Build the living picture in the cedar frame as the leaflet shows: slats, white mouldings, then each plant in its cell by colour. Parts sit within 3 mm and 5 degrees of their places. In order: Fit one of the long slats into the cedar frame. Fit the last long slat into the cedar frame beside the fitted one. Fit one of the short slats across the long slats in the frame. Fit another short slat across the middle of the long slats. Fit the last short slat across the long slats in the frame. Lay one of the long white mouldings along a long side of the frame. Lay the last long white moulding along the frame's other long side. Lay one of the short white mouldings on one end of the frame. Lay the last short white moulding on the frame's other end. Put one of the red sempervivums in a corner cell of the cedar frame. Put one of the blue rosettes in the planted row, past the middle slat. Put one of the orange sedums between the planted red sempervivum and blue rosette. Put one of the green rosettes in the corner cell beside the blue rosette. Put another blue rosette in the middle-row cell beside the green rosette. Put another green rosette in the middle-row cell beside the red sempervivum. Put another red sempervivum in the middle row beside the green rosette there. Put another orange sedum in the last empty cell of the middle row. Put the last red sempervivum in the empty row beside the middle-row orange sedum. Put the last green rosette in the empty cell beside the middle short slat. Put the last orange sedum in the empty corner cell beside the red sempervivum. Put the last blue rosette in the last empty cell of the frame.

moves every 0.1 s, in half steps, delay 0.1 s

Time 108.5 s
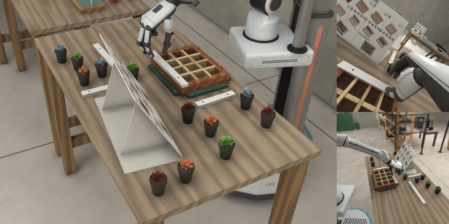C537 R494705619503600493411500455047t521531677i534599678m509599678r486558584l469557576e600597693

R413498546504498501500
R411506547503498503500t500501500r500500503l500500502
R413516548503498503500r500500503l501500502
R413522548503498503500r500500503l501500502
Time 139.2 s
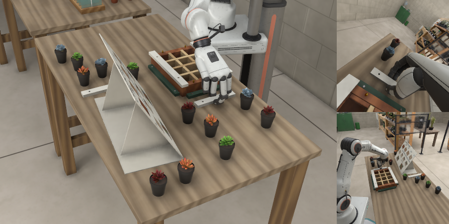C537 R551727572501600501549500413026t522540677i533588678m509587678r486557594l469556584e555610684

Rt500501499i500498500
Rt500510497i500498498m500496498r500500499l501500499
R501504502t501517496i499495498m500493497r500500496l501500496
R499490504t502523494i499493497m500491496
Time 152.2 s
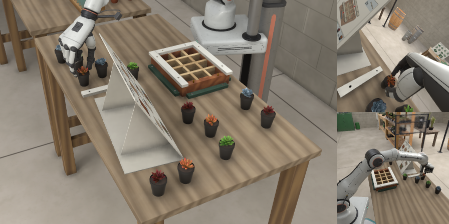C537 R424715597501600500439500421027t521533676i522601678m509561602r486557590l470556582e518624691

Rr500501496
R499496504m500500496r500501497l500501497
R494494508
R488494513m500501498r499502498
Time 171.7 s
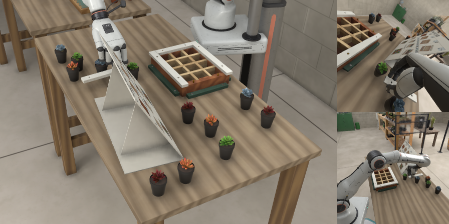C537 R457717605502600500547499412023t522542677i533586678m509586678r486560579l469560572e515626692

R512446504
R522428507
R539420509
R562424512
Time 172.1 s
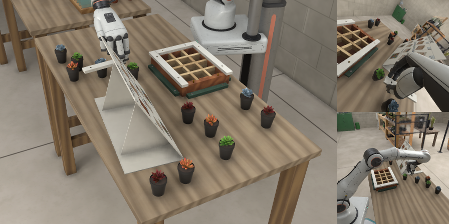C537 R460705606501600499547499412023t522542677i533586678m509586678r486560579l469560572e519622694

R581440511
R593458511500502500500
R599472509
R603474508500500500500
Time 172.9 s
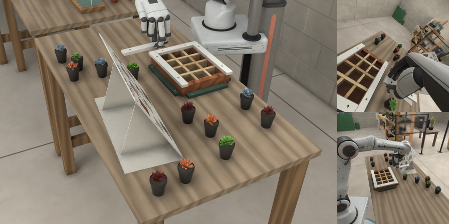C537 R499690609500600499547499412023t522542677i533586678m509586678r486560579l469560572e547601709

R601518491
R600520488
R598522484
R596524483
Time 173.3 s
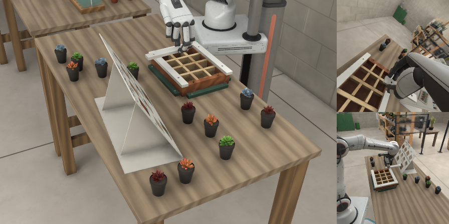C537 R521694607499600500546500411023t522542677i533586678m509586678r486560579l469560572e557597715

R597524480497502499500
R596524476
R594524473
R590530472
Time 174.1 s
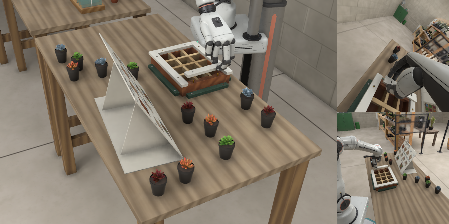C537 R556708598499600500546500411022t522542677i533586678m509586678r486560579l469560572e564597714

R502508499
hold
hold
hold
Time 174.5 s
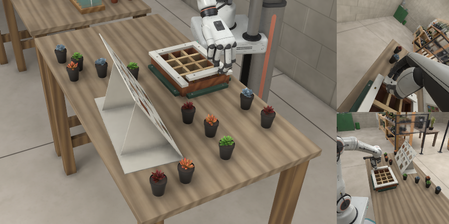C537 R557710597499600499546500411022t522542677i533586678m509586678r486560579l469560572e564597713

hold
hold
R498498501t502519495i499491497r500501500
hold
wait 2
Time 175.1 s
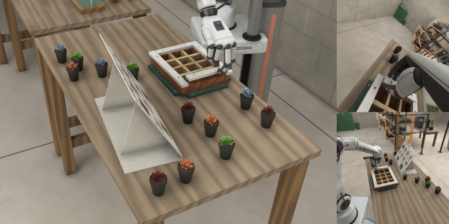C537 R556709597499600499546500411023t522542677i534585678m509586678r486561579l469560572e564597713

R499504503
R499508503499502498500
R501508502
R501506504
R501506504
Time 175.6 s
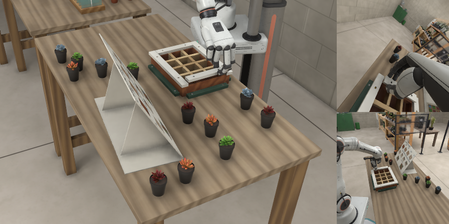C537 R556711597500600499545499411023t522542677i534585678m509586678r486561579l469560572e564597712

R499506503
R498504501
R498504501
R498506501
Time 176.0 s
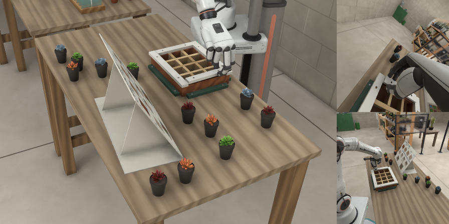C537 R556712597500600499545499411022t522542677i534585678m509586678r486561579l469560572e563597712

R501506502
R501508504
R501510504
R499506503
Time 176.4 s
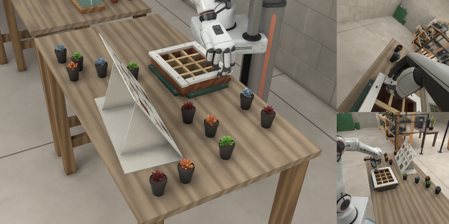C537 R556714597500600499545499411023t522542677i534585678m509586678r486561579l469560572e563597711

hold
hold
Rt502515496i499493498m499493497
R501496502t501505499i500498499m500497499
Rt500499500i500501500m500501500
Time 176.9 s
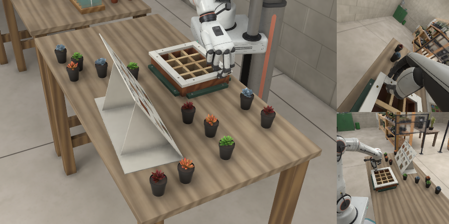C537 R556715597499600499545499411023t522542677i534586678m509586678r486561579l469560572e563598711

R499492503t500499500i500501500m500501500
R499482503t500498500i500502500m500502500
R501470502t500498500i500502500m500502500
R501470502t500495500i500507500m500507500r500499502l500499502
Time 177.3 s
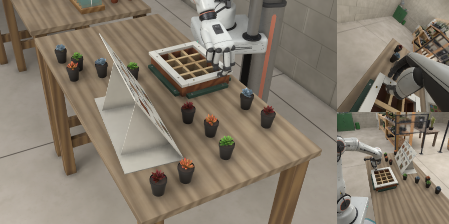C537 R556712597500600499545499411027t522540677i534588678m509588678r486561579l469560572e563597712

R501478502t500491500i500512500m500512500r500496505
Rt500491500i500513500m500513500r500497508l501497507
R498496501r500499506l502496506
Rr500500504l501498507
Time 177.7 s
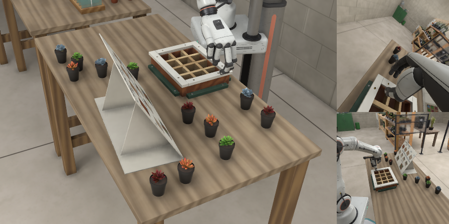C537 R556709597499600499545499411049t522531677i534601678m509601678r486557586l469557577e564597714

Rr500500503l501499505
Ri500501500r500500503l500500502
Rt500496501i499507502m499494497r500500503
Rt499482502i495522503m498475481r500500503
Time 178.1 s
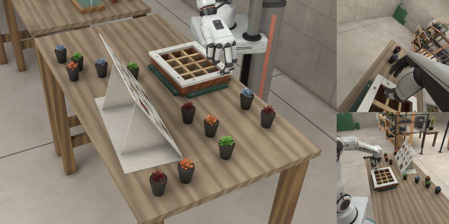C537 R556709597499600499545499411053t522529677i534603678m509603678r486557590l470555582e564597713

Rt500469501i493531501m499462456r500500503l501500500
Rt500463498i492531498m501467444l501500502
R501498502t500472496i492524495m502484454
Rm501496476l500500502
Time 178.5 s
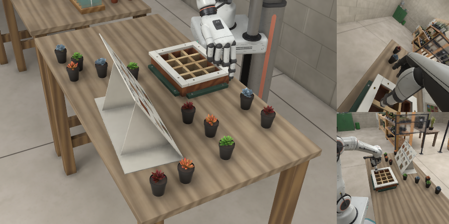C537 R556709597499600499545499411087t521493678i526640679m508562625r486557593l470555583e564597713

Rm500499491
Rm500501494
R500498500t500502501i499498501m500501495
R506496492500502500500t500508501i499493500
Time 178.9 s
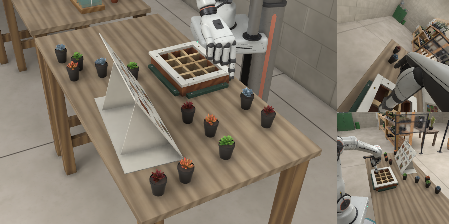C537 R556708597499600499545499411097t521484675i522644678m509561608r486557594l470555584e564597713

R512494481500504500500t501511501i500489500
R521490465500508500500t500514501i500489500
R529488449500512500500i500489500
R533486439500514500500i500488500
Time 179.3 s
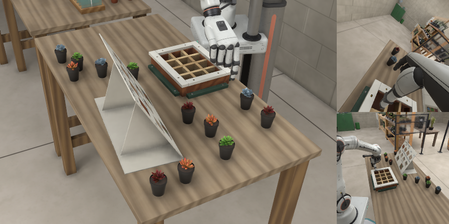C537 R560707591499600500541500409076t521499679i521631678m509562606r486557594l470555584e564597711

R536484436498516501500t500503498i500489500
R536484436497516499500t500508500i500489500
R536488436497514499500t500511500i500489500
R536492436497514499500t500511500i500495500
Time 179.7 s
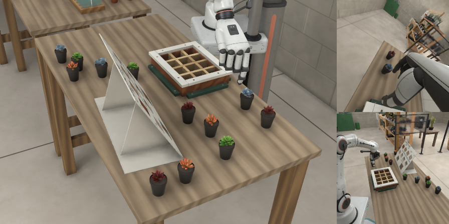C537 R568705577500600501530501405062t521506677i521616678m509562606r486557594l470555584e565600703

R536494436498516501500t500510500i500496500
R536496436498516501500t500510500i500498500
R536496434497516499500t500500499i500497500
R537498431497516499500t501505499i501491499m500500498r500500498l501500498
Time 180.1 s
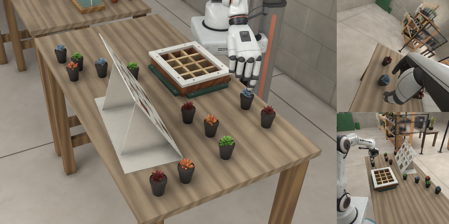C537 R576704563500600501518502402046t521519677i521611678m509562606r486557594l470555584e568604693

R540498428498516501500t500503500i500499500m500501500r499500500l501500500
R545500424498518501500t500501500r500500501l500500501
R544500422496518499500t500503500i500505500m500500501
R540502428496516499500t500502500i500502500
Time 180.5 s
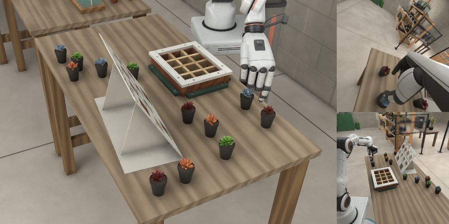C537 R585704547500600502505502400044t522520676i521609678m509562605r486557594l470555584e572611681

R530504442498514501500
R520504461498510501500
R512502479
R504498492
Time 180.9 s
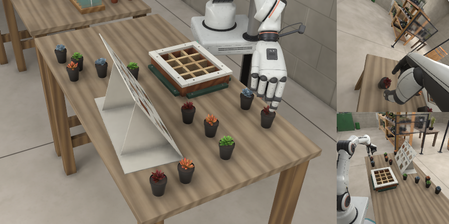C537 R591706535500600502496502400042t522523676i522610678m509562605r486557594l470555585e576620670

hold
hold
hold
R497512503499502498500t500506500i500495500
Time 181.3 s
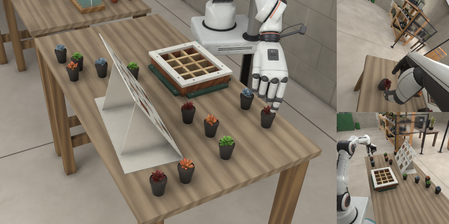C537 R592705535500600501497501400042t522523676i522610678m509562605r486557594l470555585e576621669

R497528503
R497538503i500495500
R499534503t500504500i500495500
R499524503t500504500i500495500
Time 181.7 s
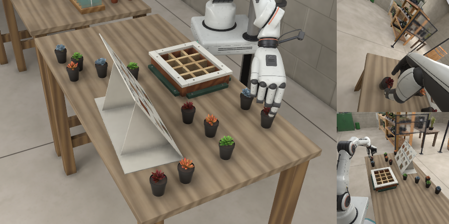C537 R591712535500600501496501400034t522528676i522605678m509562605r486557594l470555585e576622668

R501514502i500495500
R501506502t500504500i500495500
R499502503498500501500i500495500
Rt500499500i500499500
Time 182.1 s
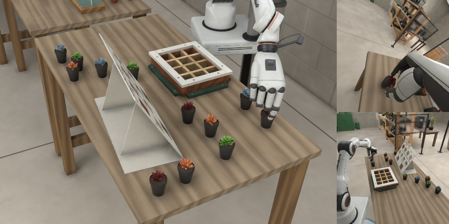C537 R591715535500600501496501400028t522532676i522600678m509562605r486557594l470555585e576623668

Rt500503500i500496499m500500499r500500498l501500499
Rt500504499i500495499m500500495r500500496l501501496
Rt500506499i500495499r500500496
R499496503i500495499m500500495r500500496l501501496
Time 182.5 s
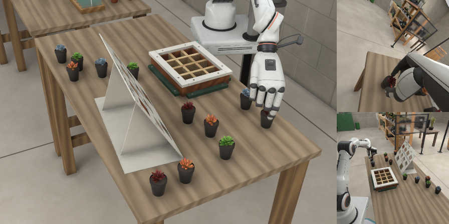C537 R591715535500600500496500400027t521532676i522599678m509562602r486557591l470556582e576622668

R499482503m500500496r500500496l500501497
R496464506m500500496r500500496l500501497
R486440514500502500500m500500496r500501496l500501497
R475424524500504500500
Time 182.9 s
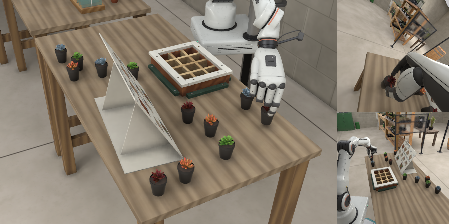C537 R591710536500600500495500400027t521532676i522599678m509562597r486557587l470557578e576621669

R458420538500504500500
R446422551502506499500m500501499r499501498l500500499
R434424560502508499500
R432434565502508499500
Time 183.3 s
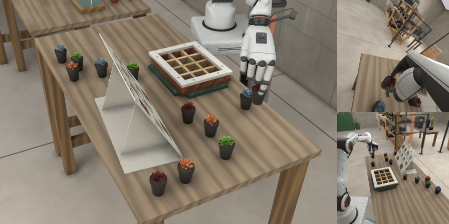C537 R581693544501600500491500400027t521532676i522599678m509562594r486558584l469558576e573613679

R425456569502508499500
R420476573503508501500
R417494577503508501500
R415504577503510501500
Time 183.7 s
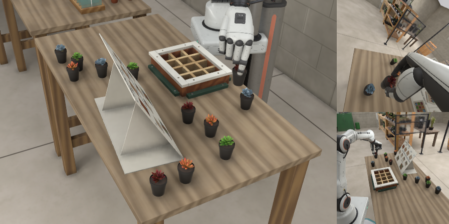C537 R564685558501600499485499401027t521532676i522599678m509563594r486559584l469558576e568604693

R415512577503510501500
R415512577503510501500
R418512578503510501500
R416512579503508501500
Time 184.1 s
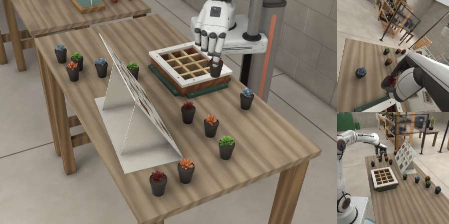C537 R546687575501600499478500403027t521532676i522599678m509563594r486559584l469558576e566599706

R419516576503508501500
R421524571503510501500
R439536556
R460546538501504502500
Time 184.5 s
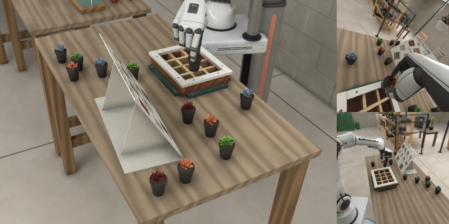C537 R529692590501600499471500404027t521532676i521599678m509563594r486559584l469558576e565596716

R480540520
R493524509
R497508503
hold
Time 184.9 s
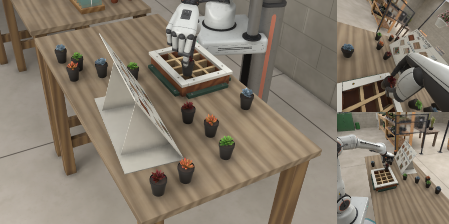C537 R525699593501600500470500404027t521532676i521599678m509563594r486559584l469558576e564596717

R501498502
hold
R501500502
R501510502502502499500
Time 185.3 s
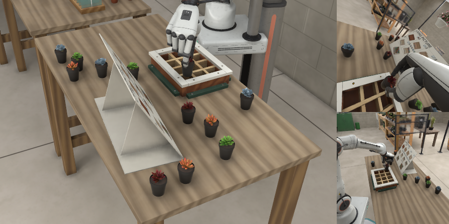C537 R525699593500600500470500404027t521532676i521599678m509563594r486559584l469558576e564596716

R503522501
R503534501
R501538502
R499536503
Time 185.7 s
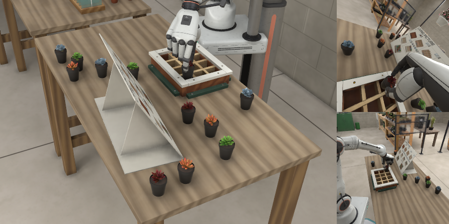C537 R525705593501600501470501405027t521532676i521599678m509563594r486559584l469558576e563597714

R499530503
R501518502
R501510502
R501504502
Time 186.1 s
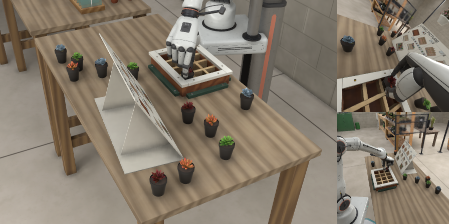C537 R525711593501600501470501405027t521532676i521599678m509563594r486559584l469558576e562597711

hold
hold
Rt501504500i500497500
R501496502t500501500i500499500
Rt500499500i500501500
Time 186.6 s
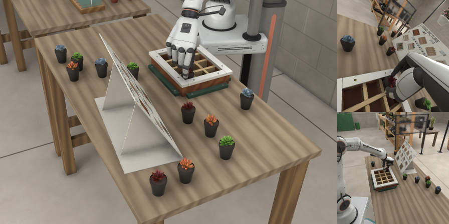C537 R525712593501600501470501405027t521532677i521599678m509563594r486559584l469558576e562598711

R501492502
R499482503t500498500i500502500
R501468502t500497500i500502500
R509448497t500494500i500507500m500500502r500500502l500500501
